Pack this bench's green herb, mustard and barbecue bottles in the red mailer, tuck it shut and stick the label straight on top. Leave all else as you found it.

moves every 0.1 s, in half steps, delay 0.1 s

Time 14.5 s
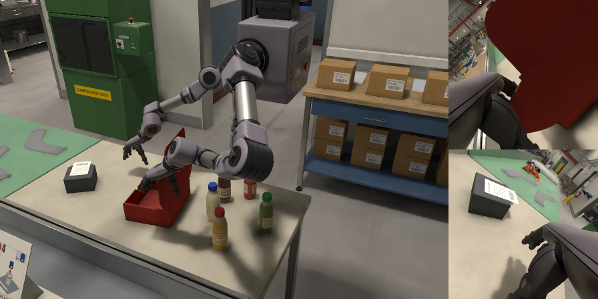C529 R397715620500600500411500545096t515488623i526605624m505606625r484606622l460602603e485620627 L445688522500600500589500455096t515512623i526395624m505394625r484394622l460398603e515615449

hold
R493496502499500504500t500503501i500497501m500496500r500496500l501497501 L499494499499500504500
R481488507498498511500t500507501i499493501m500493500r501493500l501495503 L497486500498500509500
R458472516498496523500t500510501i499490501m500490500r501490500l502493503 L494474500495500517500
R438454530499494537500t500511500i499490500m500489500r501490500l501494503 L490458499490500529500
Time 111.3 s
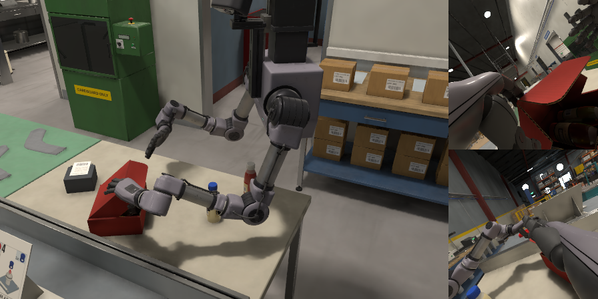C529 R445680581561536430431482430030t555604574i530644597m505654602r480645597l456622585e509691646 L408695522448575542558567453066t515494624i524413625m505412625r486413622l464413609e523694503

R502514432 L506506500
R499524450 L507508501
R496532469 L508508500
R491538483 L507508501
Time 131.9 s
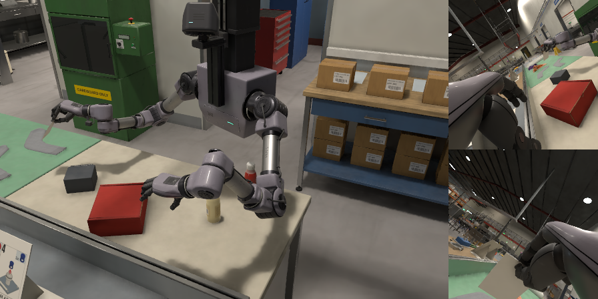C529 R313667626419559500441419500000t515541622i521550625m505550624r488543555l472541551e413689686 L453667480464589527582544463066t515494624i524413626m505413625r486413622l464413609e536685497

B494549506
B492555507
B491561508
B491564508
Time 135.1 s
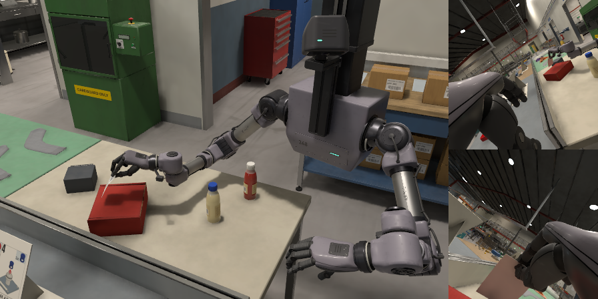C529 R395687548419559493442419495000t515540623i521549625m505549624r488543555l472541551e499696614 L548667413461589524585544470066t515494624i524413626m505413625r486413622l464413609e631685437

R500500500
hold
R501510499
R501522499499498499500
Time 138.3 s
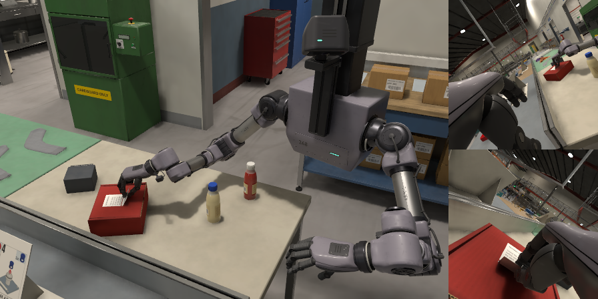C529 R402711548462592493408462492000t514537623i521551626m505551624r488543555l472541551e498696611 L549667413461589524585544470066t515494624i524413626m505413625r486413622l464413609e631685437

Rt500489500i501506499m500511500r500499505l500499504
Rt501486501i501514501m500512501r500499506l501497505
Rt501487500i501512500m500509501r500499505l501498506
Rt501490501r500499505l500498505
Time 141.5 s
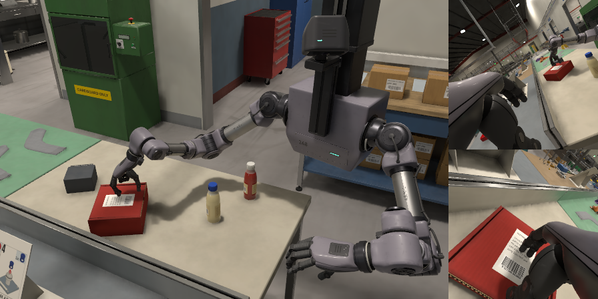C529 R406706549515599498401515492061t515509624i524585626m505585625r489540566l473537559e483686599 L549667413461589524585544470066t515494624i524413626m505413625r486413622l464413609e631685437

R507488501
hold
hold
R503502500
R511508499
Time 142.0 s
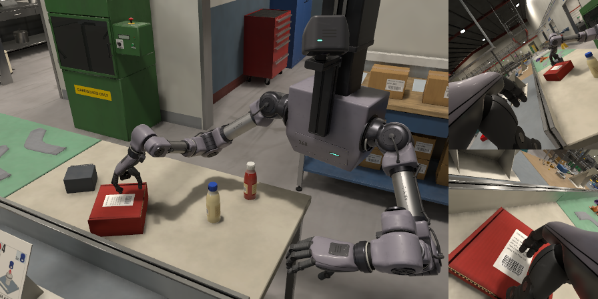C529 R407704549515599498402515492061t515509624i524584625m505585625r489540566l473537559e482685601 L549667413461589524585544470066t515494624i524413626m505413625r486413622l464413609e631685437

R524516500503500500500
R534524501
R540530501506500500500
R528530501
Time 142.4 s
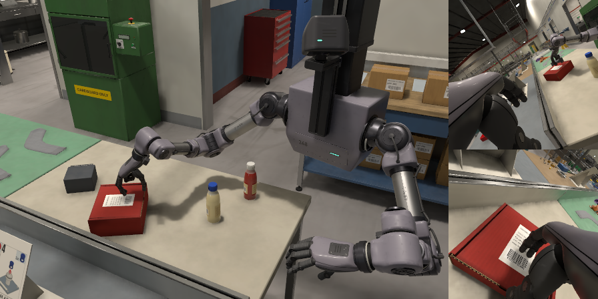C529 R412707549515599499402515492061t515509624i524584625m505585625r489540566l473537559e485687603 L549667413461589524585544470066t515494624i524413626m505413625r486413622l464413609e631685437

R515528498
R500522500
R489518501
R473510497
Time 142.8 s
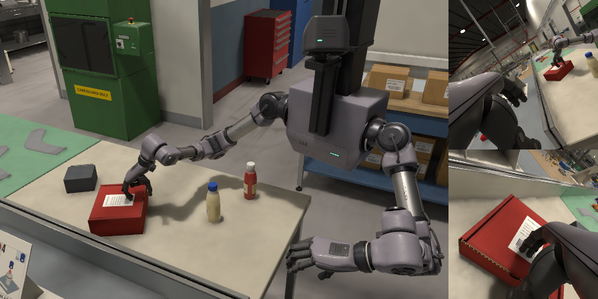C529 R416713549515599501402515492061t515509624i524584625m505585625r489540566l473537559e488690604 L549667413461589524585544470066t515494624i524413626m505413625r486413622l464413609e631685437

R462508495
R456506495i501506500
R456506495i501507500m500503501
R455506497i501509500m500504501
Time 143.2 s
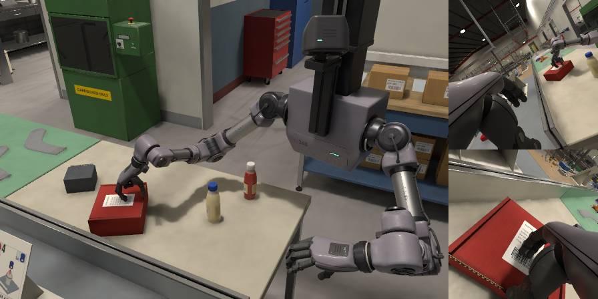C529 R408713548515599501401515492056t515509624i523579625m505582625r489540566l473537559e486690598 L548667413461589524585544470066t515494624i524413626m505413625r486413622l464413609e631685437

R456506495i501509501
R456506495i501509501m500505501
R457508496i501509500m500505501
R464508498i501509500
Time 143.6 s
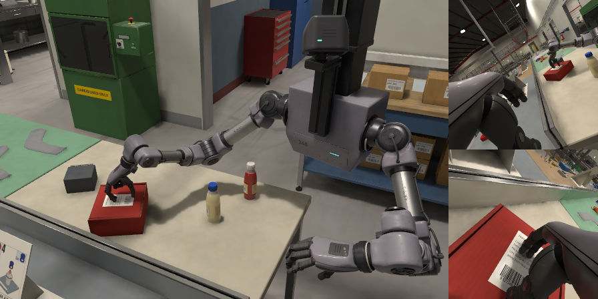C529 R398713547515599501401515492058t515509624i524582625m505583625r489540566l473537559e482688589 L548667413461589524585544470066t515494624i524413626m505413625r486413622l464413609e631685437

R473510497m500504501
R484510499i501509500
hold
hold
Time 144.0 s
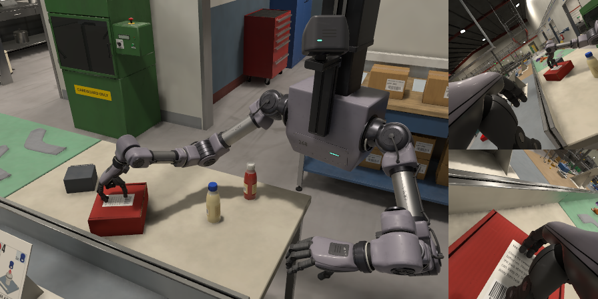C529 R392713547514599501401515492060t515509624i524584625m505584625r489540566l473537559e479686583 L548667413461589524585544470066t515494624i524413626m505413625r486413622l464413609e631685437

hold
R501500501
R503488503
R509466508
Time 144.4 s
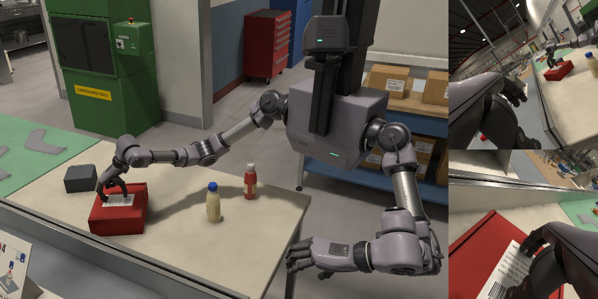C529 R392712547515599501401515492064t515509624i524590626m505586626r489540566l473537559e479686583 L549667413461589524585544470066t515494624i524413626m505413625r486413622l464413609e631685437

R515442516i500496500m500499500
R530430532i499493500m500497499
R546426544
R555428550
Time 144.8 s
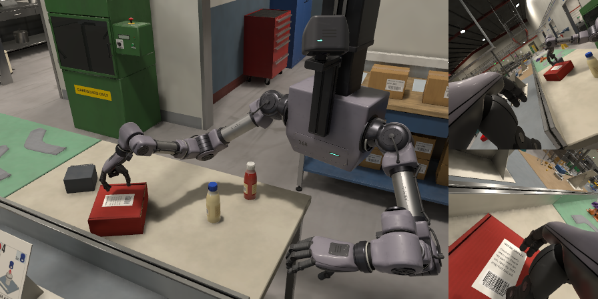C529 R397700552515599501401515492062t515509624i524587625m505586626r489540566l473537559e478683590 L548667413461589524585544470066t515494624i524413626m505413625r486413622l464413609e631685437

R552432547
R540448533i500499500
R527466521
R513484509
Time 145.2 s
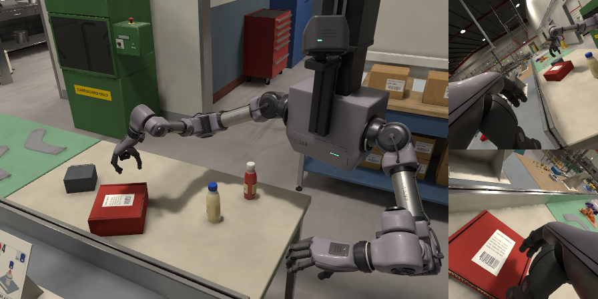C529 R407687560515599502401515492061t515509624i524585625m505585625r489540566l473537559e478670614 L548667413461589524585545470066t515494624i524413626m505413625r486413622l464413609e631685437

hold
hold
R500500500
hold
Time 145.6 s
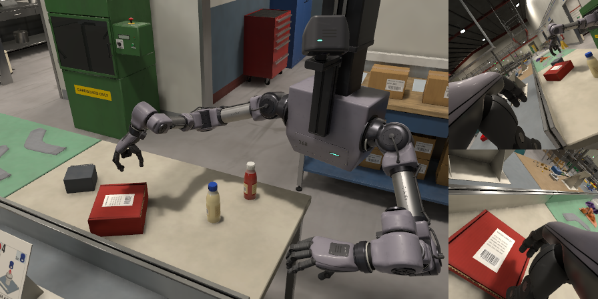C529 R408686561515599501402515492060t515509624i524584625m505585625r489540566l473537559e478665619 L549667413461589524585544470066t515494624i524413626m505413625r486413622l464413609e631685437

hold
hold
hold
hold
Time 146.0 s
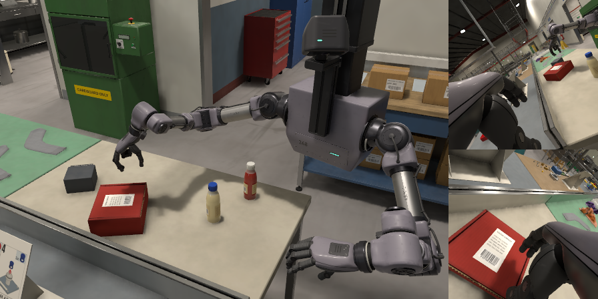C529 R408686561515599501402515492060t515509624i524584625m505585625r489540566l473537559e478665619 L549667413461589524585544470066t515494624i524413626m505413625r486413622l464413609e631685437

hold
hold
